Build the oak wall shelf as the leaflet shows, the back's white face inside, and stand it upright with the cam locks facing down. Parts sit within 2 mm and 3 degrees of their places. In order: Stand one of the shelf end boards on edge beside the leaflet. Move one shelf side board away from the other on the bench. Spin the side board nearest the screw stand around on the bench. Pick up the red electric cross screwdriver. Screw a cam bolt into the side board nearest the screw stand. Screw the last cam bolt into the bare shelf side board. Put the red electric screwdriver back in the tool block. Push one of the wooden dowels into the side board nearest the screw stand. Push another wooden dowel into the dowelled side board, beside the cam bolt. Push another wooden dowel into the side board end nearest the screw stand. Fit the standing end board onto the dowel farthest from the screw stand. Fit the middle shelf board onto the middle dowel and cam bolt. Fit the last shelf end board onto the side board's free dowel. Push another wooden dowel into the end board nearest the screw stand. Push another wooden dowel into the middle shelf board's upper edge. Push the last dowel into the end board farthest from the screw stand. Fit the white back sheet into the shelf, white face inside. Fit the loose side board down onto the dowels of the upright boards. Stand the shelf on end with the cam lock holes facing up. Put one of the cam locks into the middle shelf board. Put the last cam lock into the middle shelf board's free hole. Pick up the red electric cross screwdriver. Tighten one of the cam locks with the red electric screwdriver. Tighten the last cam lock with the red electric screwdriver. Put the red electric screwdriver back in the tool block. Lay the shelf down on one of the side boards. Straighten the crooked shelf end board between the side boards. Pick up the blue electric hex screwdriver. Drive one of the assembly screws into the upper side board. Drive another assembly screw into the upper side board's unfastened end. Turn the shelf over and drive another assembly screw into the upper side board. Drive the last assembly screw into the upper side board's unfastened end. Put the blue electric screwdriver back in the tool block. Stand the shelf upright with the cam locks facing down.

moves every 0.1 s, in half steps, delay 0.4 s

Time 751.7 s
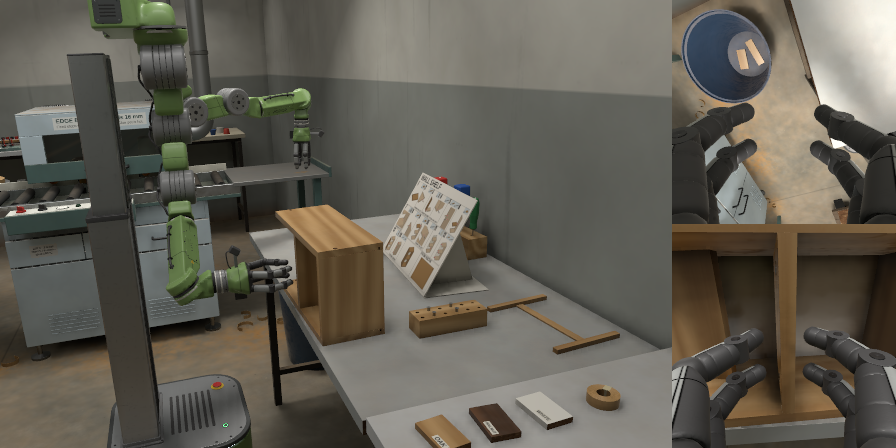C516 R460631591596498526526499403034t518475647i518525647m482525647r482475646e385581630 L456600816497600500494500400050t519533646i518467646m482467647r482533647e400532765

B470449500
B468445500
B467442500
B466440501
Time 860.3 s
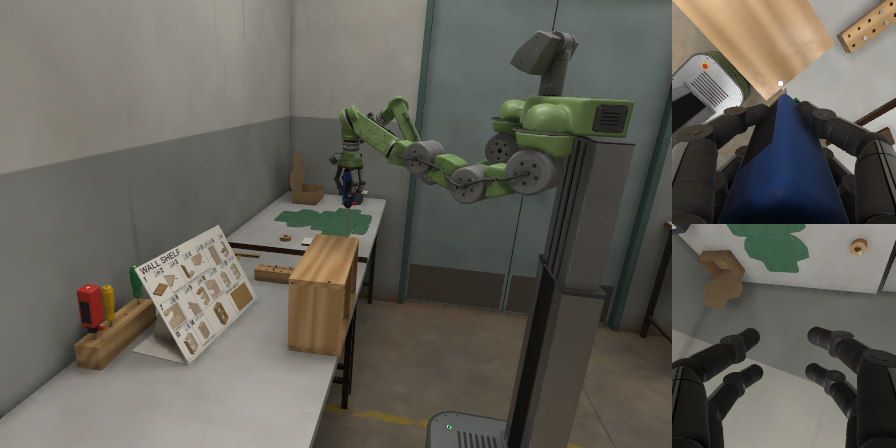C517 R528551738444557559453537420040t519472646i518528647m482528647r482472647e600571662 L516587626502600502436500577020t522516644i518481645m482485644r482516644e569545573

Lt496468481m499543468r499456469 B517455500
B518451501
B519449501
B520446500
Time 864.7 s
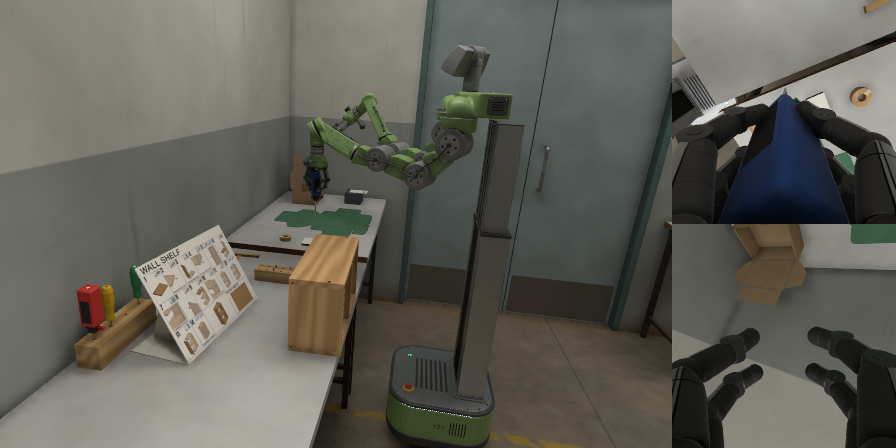C517 R508551856443558559453536419040t519472646i518528647m482528647r482472647e581571781 L484604711501600502417500556019t522516644i518481645m482485644r482516644e548562672

L488518453500490500500i499547468m499543466r499456469
L486518455498490501500i499547468m499543466r499456469
L486516455498490501500i499547467m499543466r499456469
L489518458500492500500i499547468m499543466r499456469
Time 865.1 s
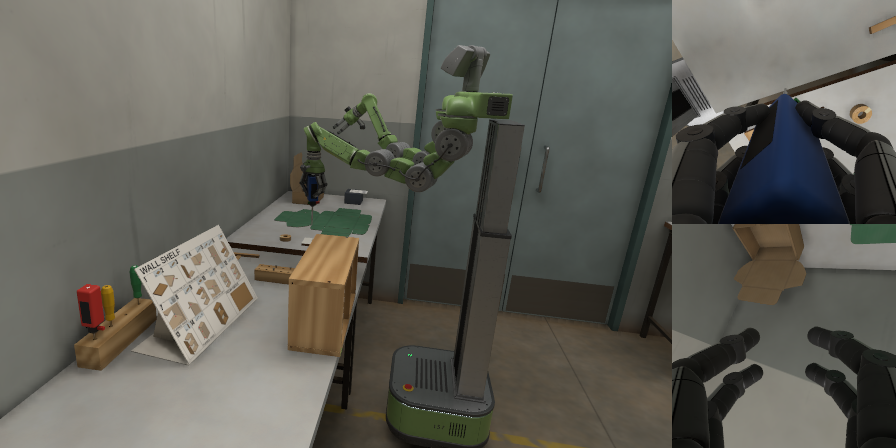C517 R508551857443558559453536419040t519472646i518528647m482528647r482472647e581571781 L481609702502600502414501551019t522516644i518481645m482485644r482516644e547566667

L488516460501492502500i499547468m499543466r499456469
L488516460501490502500i499547468m499543466r499456469
L484520449500488500500i499547468m499543466r498456469
L481526438500488500500i499547467m499543466r498456469
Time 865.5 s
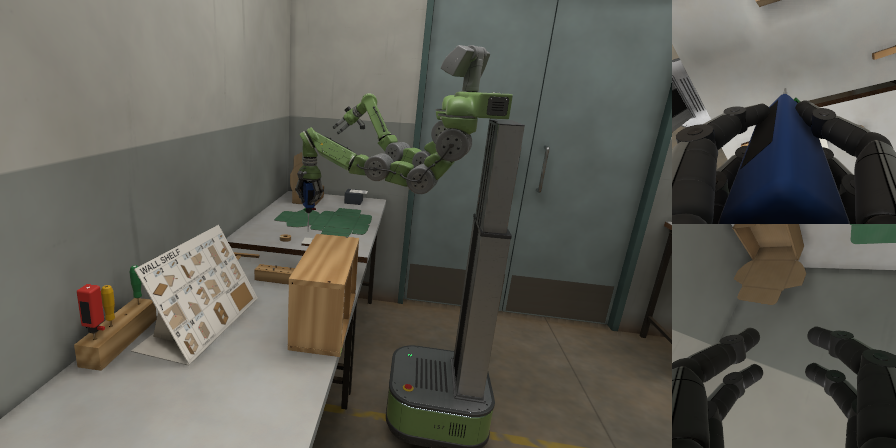C517 R508551856443558559453536419040t519472646i518528647m482528647r482472647e581571781 L478613693501600501410501544019t522516644i518481645m482485644r482516644e546569663

L482524443500488500500i498547468m499543466r498456469
L486520452500490500500i498547468m499543466r498456469
L484520449498488501500i498547468m499543466r498456469
L483526441498486501500i498547468m499543466r498456469
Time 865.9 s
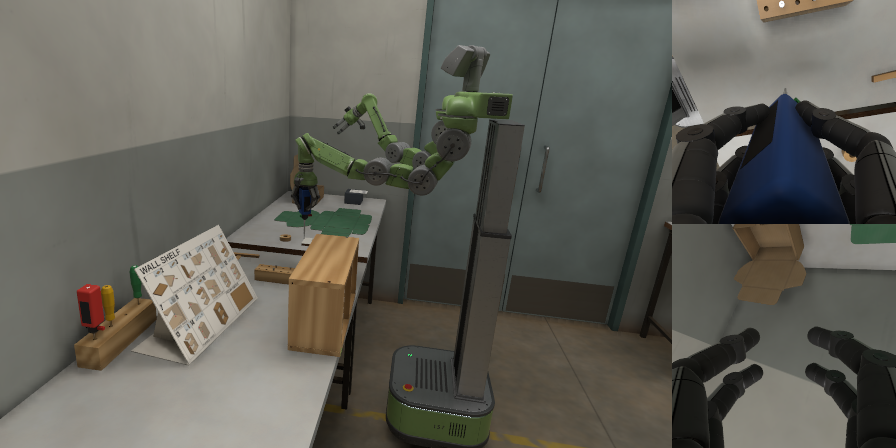C517 R508551857443558559453536419040t519472646i518528647m482528647r482472647e581571781 L474618684501600502407500537019t522516644i518481645m482485644r482516644e545573658

L483522444501488502500i498547468m499543466r498456469
L486518455501490502500i498547468m498543466r498456469
L485522456498490501500i498547468m498543466r498456469
L485524456498488501500i498547468m498543466r498456469
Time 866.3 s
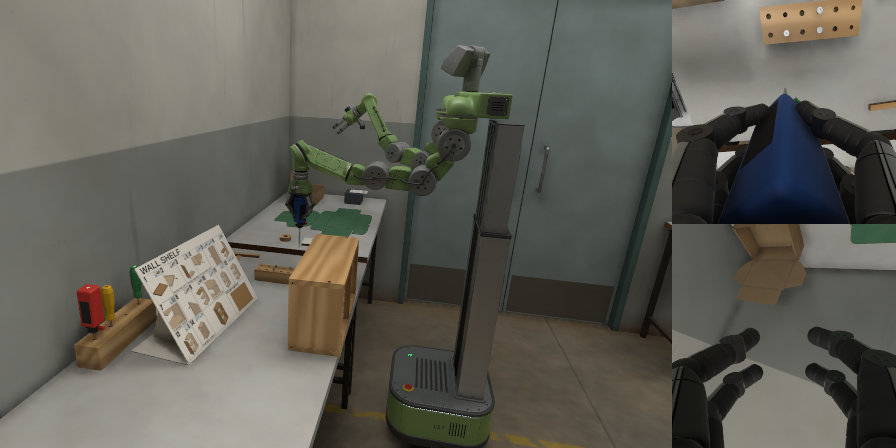C517 R508551856443558559453536419040t519472646i518528647m482528647r482472647e581571781 L470624672501600501404501529019t522516644i518481645m482485644r482516644e544576653

L490514469i498547468m498543466r498456469
Li498547468m498543466r498456469
Li498547468m498543466r498456469
Li498547468m498543466r498456469
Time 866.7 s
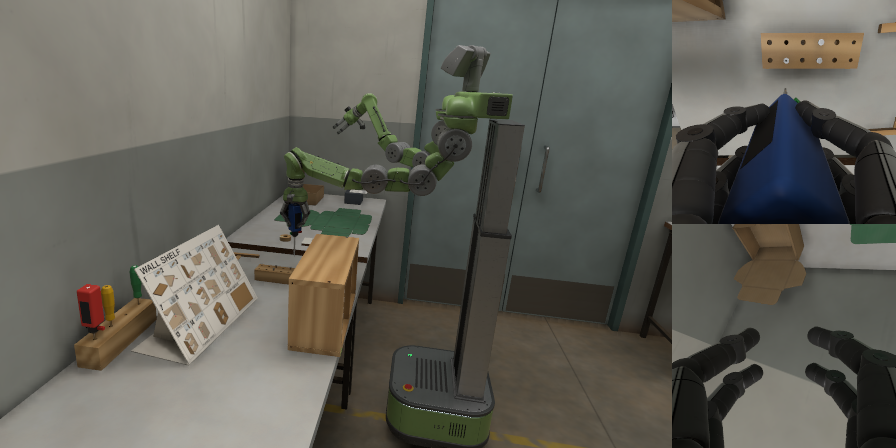C517 R508551856443558559453536419040t519472646i518528647m482528647r482472647e581571781 L466630662501600501402501521019t522516644i518481645m482485644r482516644e542578648

Li498547468m498543466r498456469
Li498547468m498543466r498456469
Li498547468m498543466r498456469
L503496500i498547468m498543466r498456469
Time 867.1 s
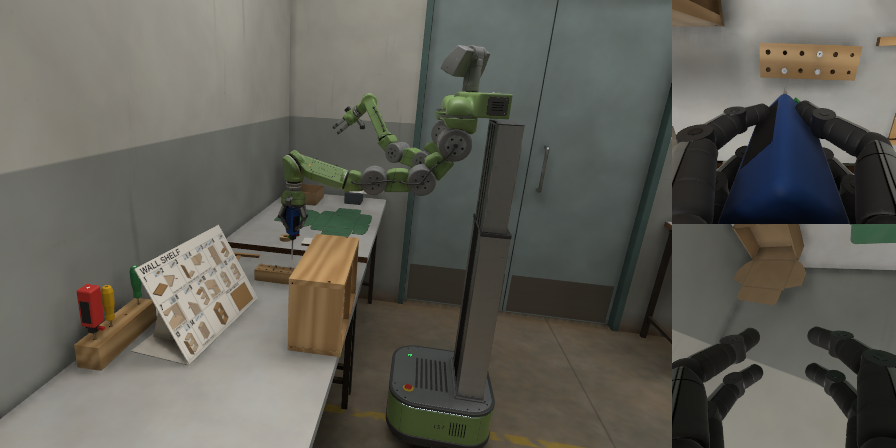C517 R508551856443558559453536419040t519472646i518528647m482528647r482472647e581571781 L465631660500600501402500519019t522516644i518481645m482485644r482516644e541579646

L503496500i498547468m498543466r498456469
Li498547467m498543465r498456469
Li498547467m498543465r498456469
Li498547468m498543466r498456469
L502500493i498547468m498543466r498456469
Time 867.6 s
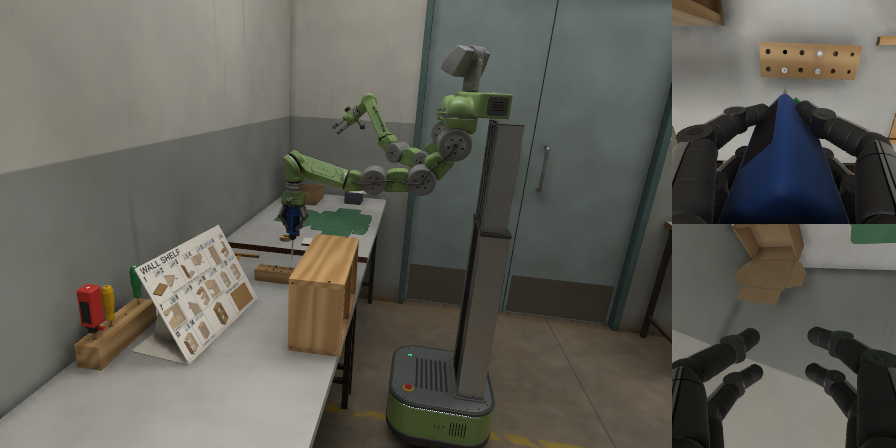C517 R508551856443558559453536419040t519472646i518528647m482528647r482472647e581571781 L465631660500600501402500519019t522516644i518481645m482485644r482516644e541579647

L500504484502500499500i498547468m498543466r498456469
L498508476i498547467m498543465r498456469
L499508473i498547467m498543465r498456469
L500508474500498500500i498547468m498543466r498456470
L498508476i498547468m498543466r498456469
L499506480i498547467m498543465r498456469
